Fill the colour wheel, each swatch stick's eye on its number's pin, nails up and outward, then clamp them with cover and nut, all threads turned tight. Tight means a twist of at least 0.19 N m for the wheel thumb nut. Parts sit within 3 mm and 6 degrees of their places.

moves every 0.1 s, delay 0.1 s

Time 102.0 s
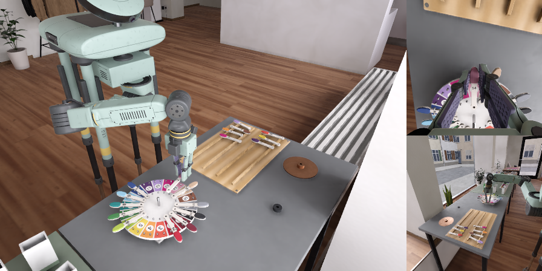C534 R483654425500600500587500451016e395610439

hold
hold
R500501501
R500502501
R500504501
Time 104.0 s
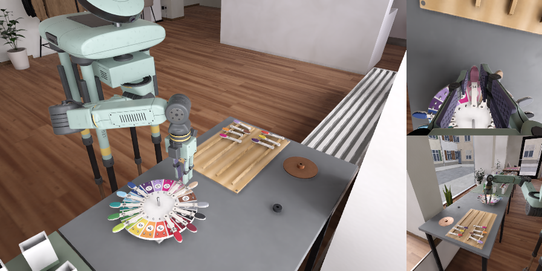C534 R483656426501600500587499451023e395611439

R506485512500504500500
R512486523500509500500
R516489533500516500500
R521495543501524500500
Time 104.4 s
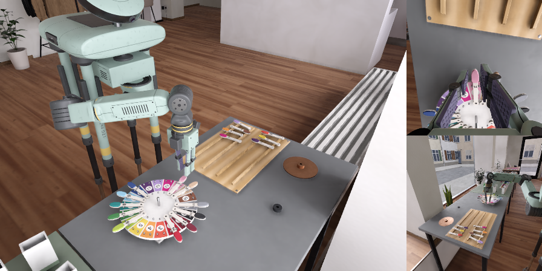C534 R487650432501600500582499443023e398604440

R525499550501531500500e524486497
R528503555501536500500e532497490
R528506556501539500500e539503487
R529507559501542500500e545503488
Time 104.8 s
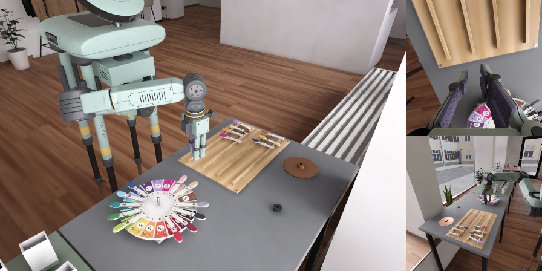C534 R495650450500600500556500417023e406600439

R529507559500543500500e550501491
R529507558500542500500e556506491
R530507558500542499500e561508494
R528509555501538499500e560508499
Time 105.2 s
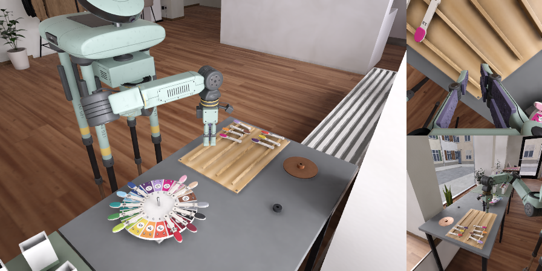C534 R507653474500600499500499400023e427601435

R525509551501532499500e556507504
R522510544501524500500e550508505
R518512536501517500500e540504508
R512512523500510500500e524500506
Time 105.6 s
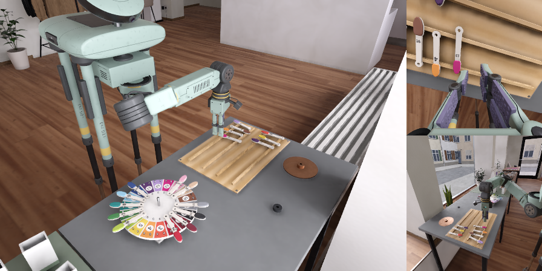C534 R518656495500600500456499410023e451604436

R507510515500505499500
R504506507
R501505502
hold
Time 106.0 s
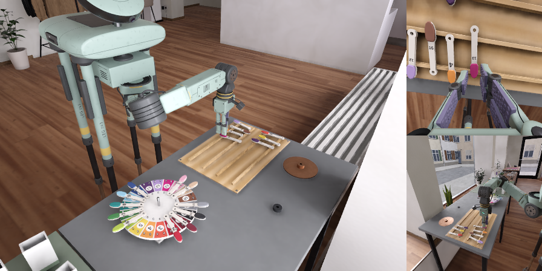C534 R521660503500600499448500415023e458604438

hold
hold
R500501500
R500503500
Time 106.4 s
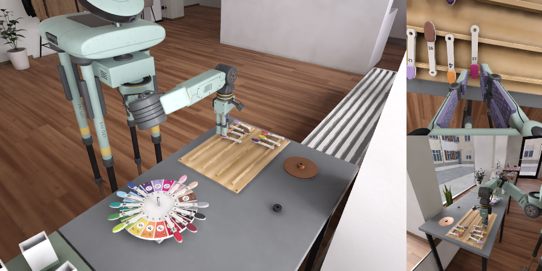C534 R521661502500600500448500414023e458604438

R500506500
R500507500
R500508500
R500507500
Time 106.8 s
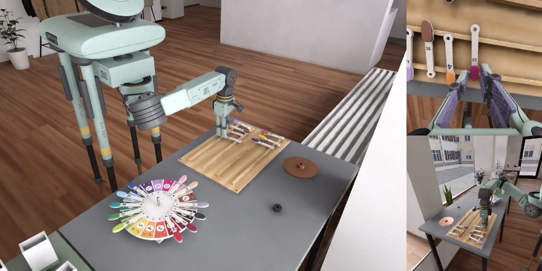C534 R521663502500600500448500414023e458605437

R500506500
R500504500
hold
hold
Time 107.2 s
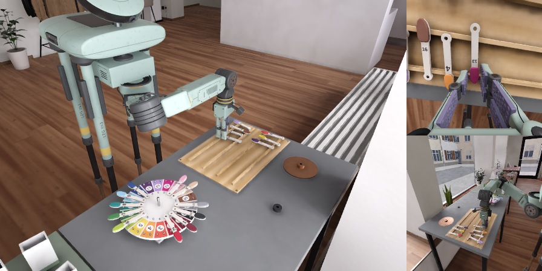C534 R521666502500600500448500414023e459606437

R500500500500501500489
hold
hold
hold
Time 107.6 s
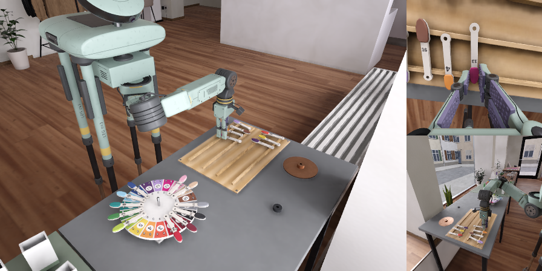C534 R521666502500600500447500415017e459606437

hold
hold
R500498500
R500496500
R500492500
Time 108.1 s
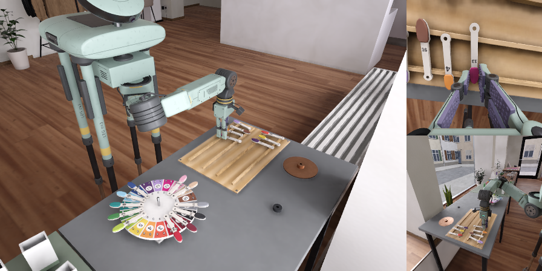C534 R521666502500600500447500415016e459606437

R499490499
R496487494500501500500
R492485488500503500500
R486484478500507500500
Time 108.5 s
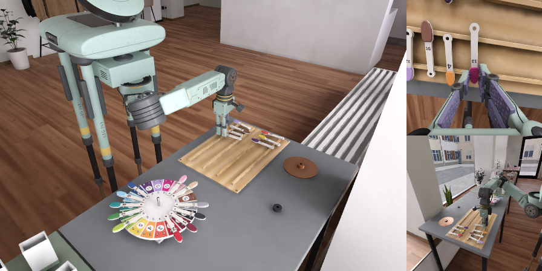C534 R521662502500600500447500415016e457604437

R479485469500512501500
R472487458500518501500
R468490452500523500500e440504492
R465492448500527500500
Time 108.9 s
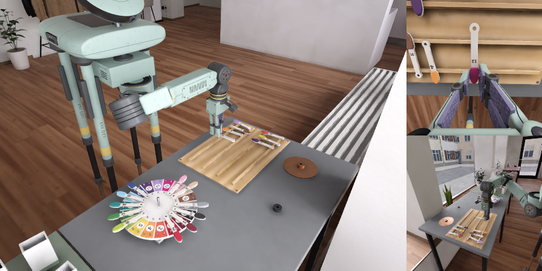C534 R513655489500600500434500425016e441603434

R463493445500529501500
R462493444500530501500
R463493444499531501500
R463493444499531501500
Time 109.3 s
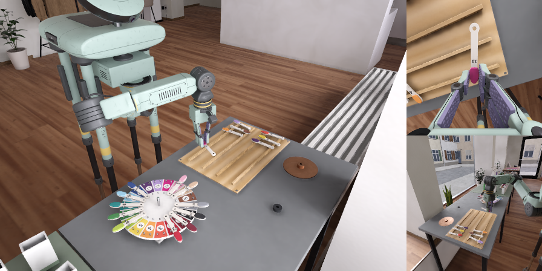C534 R498652468501600501410501456016e414605435

R464493445499530501500e454502516
R465496446500527501500e460505515
R467499449500524500500e467506514
R472504458499518500500e475506511
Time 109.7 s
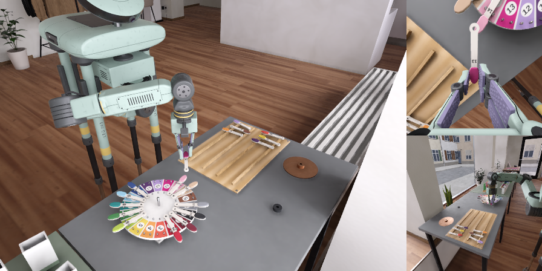C534 R483650445500600501400500497016e394606441

R478508467499512501500
R486510477499506501500
R492510486499503500500
R496507493499501500500
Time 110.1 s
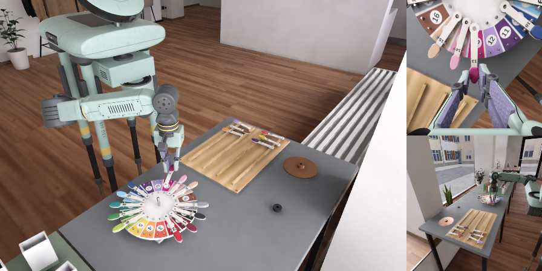C534 R473652431500600501401500516016e386609444

R499504498
R500502500
hold
hold
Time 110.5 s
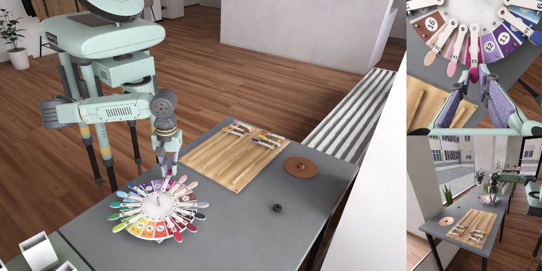C534 R472654429500600500402500517016e385610445

R500501501
R501503501
R501505501
R501506501
R500506501
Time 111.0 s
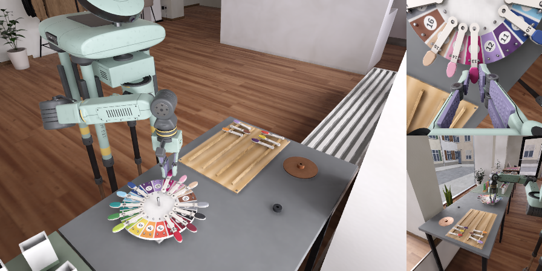C534 R473655429500600500402500517016e385610445

R500506501
R500505500
R500503500500500500510
R500501500500500500506
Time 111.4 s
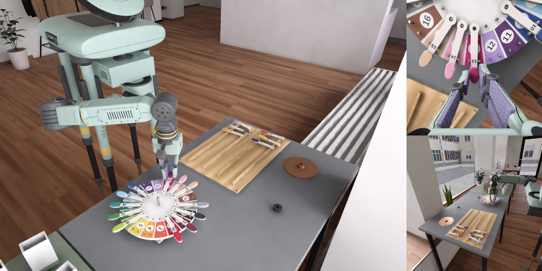C534 R473658429500600500401500517016e385611444

hold
hold
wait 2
R500499500
R500497500
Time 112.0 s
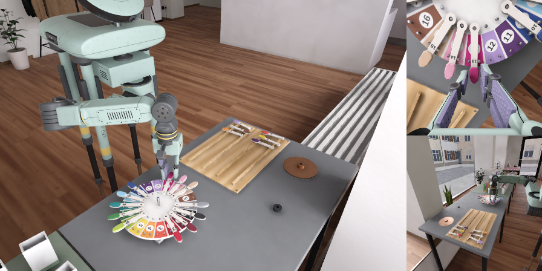C534 R473658429500600500401500517023e385611444

R500493500
R501489501
R503486505500499500500
R507485511500497500500
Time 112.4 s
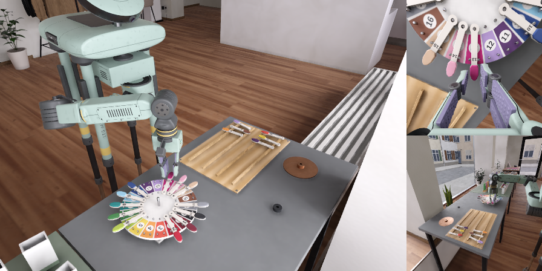C534 R473655430500600500401500517023e385610445

R513486522501494500500
R519489531500491500500
R525494540500486500500
R530498549500481500500e530495487
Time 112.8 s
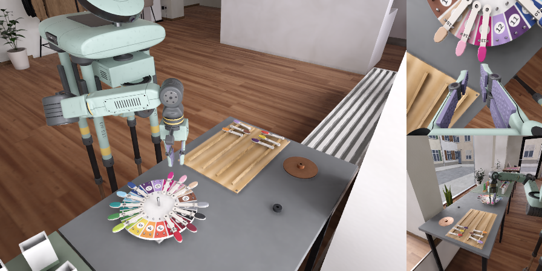C534 R480649442500600500400500504023e391605443

R533502554501477500500e538497484
R535505557501476500500e544496484
R535505557501475499500e550495486
R535506558500474500500
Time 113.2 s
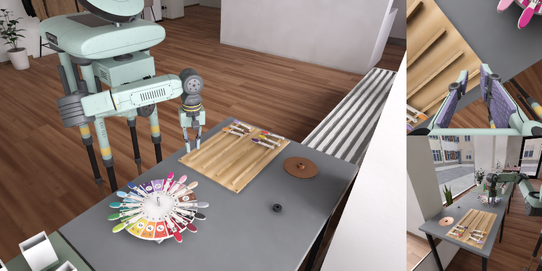C534 R494651464500600500404500472023e409603437

R536506558501474500500
R536506557501475500500e566497495
R535506556501475499500e572511495
R535506556501475499500e575513500
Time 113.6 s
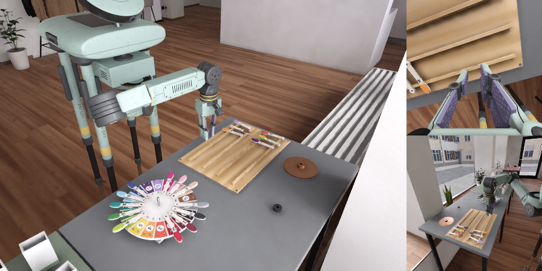C534 R506653485499600500418499443023e429600435

R534508555501477499500e571507509
R530508550500481499500e560499516
R525510542500486499500
R521511533501491499500
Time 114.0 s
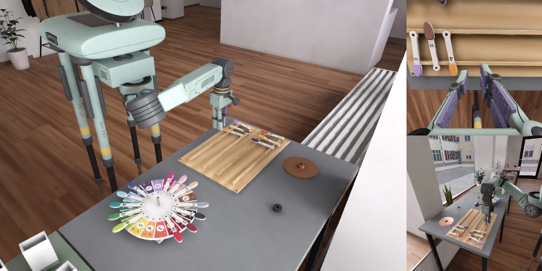C534 R520656509500600499441499420023e463603440

R515511521501495499500
R510510514
R505507506
R501504502
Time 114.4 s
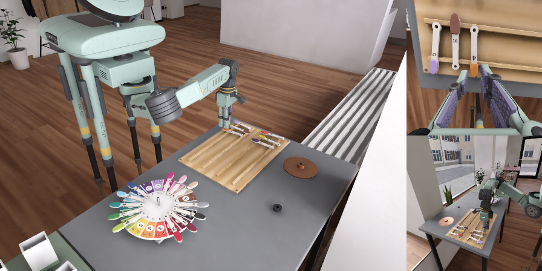C534 R525660515500600500444500417023e470603443

hold
hold
hold
R500502499
R500504499
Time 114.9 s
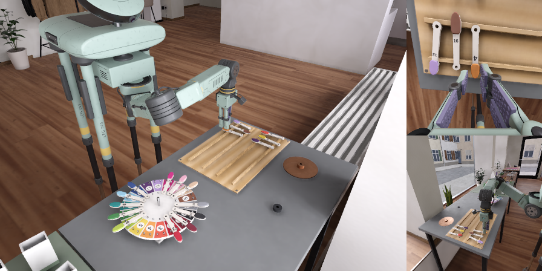C534 R525661515500600500444500417023e470603443

R500506499500500501500
R500507499
R500508499
R499508499
